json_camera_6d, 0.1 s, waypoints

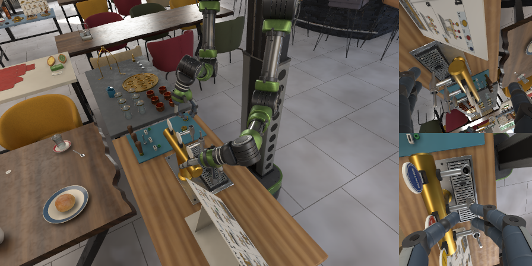R -52 -82 1140, 21 69 69, 89 -43 16, 16, tips 0 -17 146, 12 16 147, -12 16 146. L 7 132 930, -29 39 87, -96 -13 -26, 126, tips 0 75 146, 12 -74 147, -12 -74 147. Base. Camera 1003, -8 -75 -66
{"right": {"position": [-0.052, -0.082, 1.140], "rotation": [-0.408, -0.582, 0.704, 0.889, -0.430, 0.159], "gripper": 0.016, "thumb": [0.000, -0.017, 0.146], "index": [0.012, 0.016, 0.147], "middle": [-0.012, 0.016, 0.146]}, "left": {"position": [0.007, 0.132, 0.930], "rotation": [-0.012, 0.911, -0.412, -0.955, -0.132, -0.264], "gripper": 0.126, "thumb": [0.000, 0.075, 0.146], "index": [0.012, -0.074, 0.147], "middle": [-0.012, -0.074, 0.147]}, "base": [0.000, 0.000, 0.000]}

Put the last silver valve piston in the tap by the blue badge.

{"right": {"position": [-0.114, -0.100, 1.171], "rotation": [-0.235, -0.635, 0.736, 0.947, -0.319, 0.027], "gripper": 0.016, "thumb": [0.000, -0.018, 0.146], "index": [0.012, 0.016, 0.147], "middle": [-0.012, 0.014, 0.146]}, "left": {"position": [0.007, 0.131, 0.931], "rotation": [-0.010, 0.906, -0.424, -0.956, -0.134, -0.262], "gripper": 0.126, "thumb": [0.000, 0.075, 0.145], "index": [0.012, -0.074, 0.147], "middle": [-0.012, -0.074, 0.147]}, "base": [0.000, 0.000, 0.000]}
